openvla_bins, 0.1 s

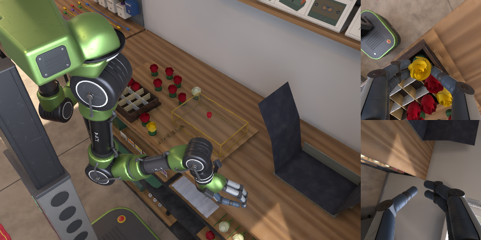R 182 254 1033, 78 56 28, 57 -45 -68, 13, tips 0 -15 146, 12 14 146, -12 14 147. L -391 -191 1728, 3 70 71, -1 -71 70, 39, tips 0 28 145, 12 -29 147, -12 -28 146. Base. Camera 1164, -3 -70 -71

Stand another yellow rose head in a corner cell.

128 128 128 128 128 128 25 128 128 128 128 128 128 128 128 128 128 128 129 128 128 128 49 128 128 128 128 128 128 128 128 128 128 128 128
